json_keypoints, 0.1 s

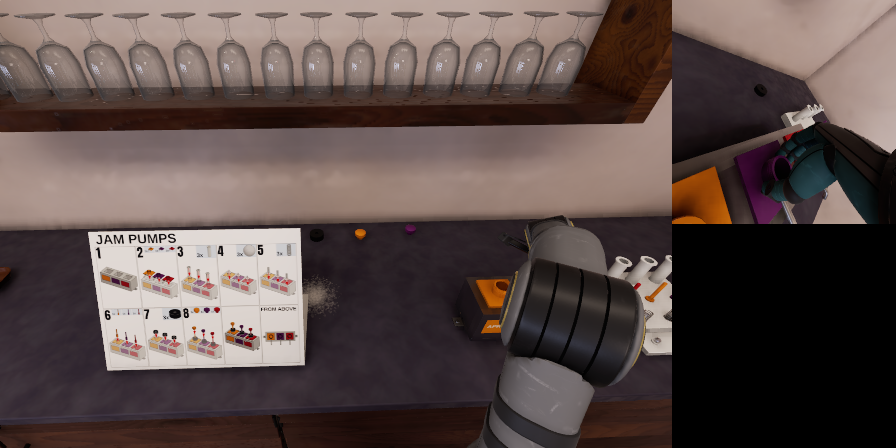R 455 -321 128, -4 -2 -100, 40 -91 1, 30, tips 13 16 105, 18 58 106, 3 59 106. Base. Camera 25 155 662, 78 -3 -63, -4 -100 0
{"arm": {"points": [459.5, -318.2, 248.0, 445.0, -298.2, 127.9, 465.1, -343.8, 128.3], "thumb": [12.8, 16.1, 104.8], "index": [18.3, 58.1, 105.6], "middle": [2.9, 59.1, 106.1]}, "base": [0.0, 0.0, 0.000]}

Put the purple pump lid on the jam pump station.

{"arm": {"points": [459.3, -318.1, 248.0, 443.6, -295.1, 127.9, 466.4, -346.9, 128.3], "thumb": [12.7, 11.6, 104.7], "index": [18.3, 63.6, 105.5], "middle": [2.9, 64.5, 106.1]}}
